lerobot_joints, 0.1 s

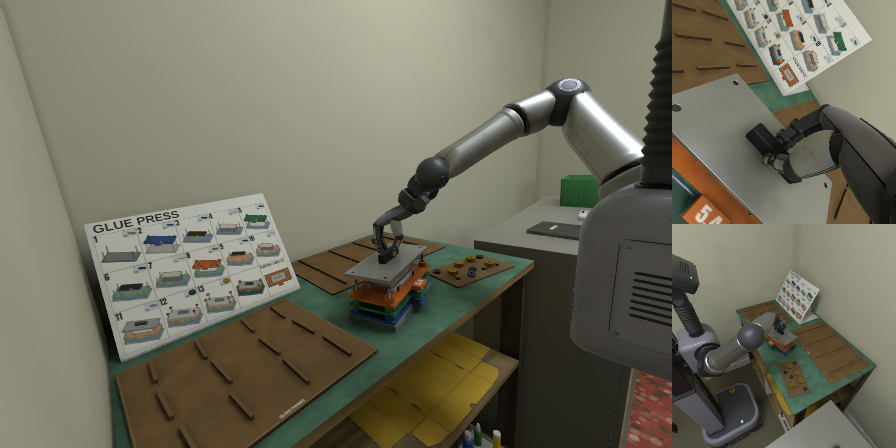R joints 144 28 44 116 -83 -33 61, 480 8 127, -2 10 -99, 93 38 2, 10, tips 14 27 104, 18 49 106, 4 49 105, -11 47 102. Torso joints 628. Base. Camera 25 497 366, 77 -59 -24, -62 -78 -10
{"j1.pos": 143.7, "j2.pos": 28.3, "j3.pos": 44.1, "j4.pos": 115.7, "j5.pos": -83.5, "j6.pos": -32.9, "j7.pos": 61.3, "grip.pos": 12, "thumb_x.pos": 14.2, "thumb_y.pos": 26.6, "thumb_z.pos": 104.4, "index_x.pos": 17.5, "index_y.pos": 49.0, "index_z.pos": 106.1, "middle_x.pos": 4.1, "middle_y.pos": 48.6, "middle_z.pos": 105.3, "ring_x.pos": -11.1, "ring_y.pos": 47.0, "ring_z.pos": 102.2, "t1.pos": 628.3, "forward.pos": 0.0, "left.pos": 0.0, "turn_left.pos": 0.0}

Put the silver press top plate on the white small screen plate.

{"j1.pos": 144.3, "j2.pos": 28.8, "j3.pos": 43.9, "j4.pos": 117.5, "j5.pos": -84.7, "j6.pos": -32.4, "j7.pos": 62.7, "grip.pos": 0, "thumb_x.pos": 15.8, "thumb_y.pos": 63.6, "thumb_z.pos": 83.9, "index_x.pos": 16.6, "index_y.pos": 25.5, "index_z.pos": 94.0, "middle_x.pos": 4.2, "middle_y.pos": 40.6, "middle_z.pos": 101.7, "ring_x.pos": -9.5, "ring_y.pos": 39.8, "ring_z.pos": 98.8, "t1.pos": 628.3, "forward.pos": 0.0, "left.pos": 0.1, "turn_left.pos": 0.0}
